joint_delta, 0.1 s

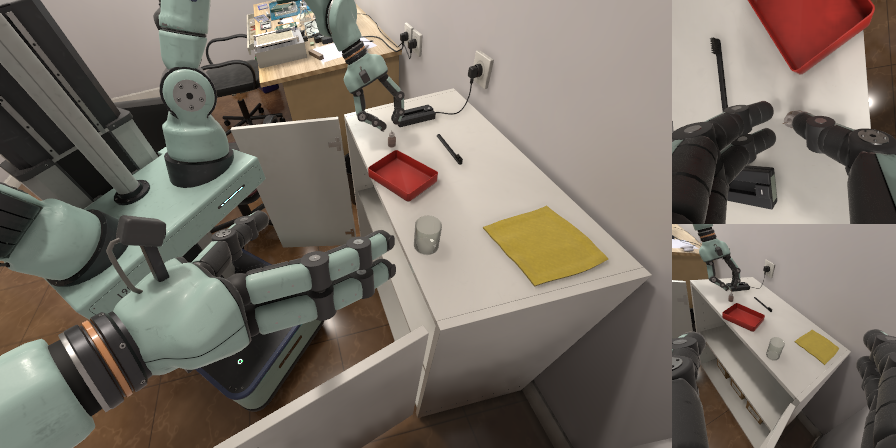R joints -7 30 -12 98 41 81 -71, 620 -28 1106, 9 94 -33, 97 -2 22, 152, tips 0 -92 177, 15 90 178, -15 90 178. L joints 58 6 10 130 28 15 -48, 422 538 886, 46 1 -89, -69 -63 -36, 17, tips 0 20 176, 15 -20 178, -15 -20 178. Torso joints 461. Camera 795 -165 1362, -45 49 -74, 83 55 -14

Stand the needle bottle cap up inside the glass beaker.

R500500500500500501500500 L498522506498515470500497t500498500i500501500m500501500
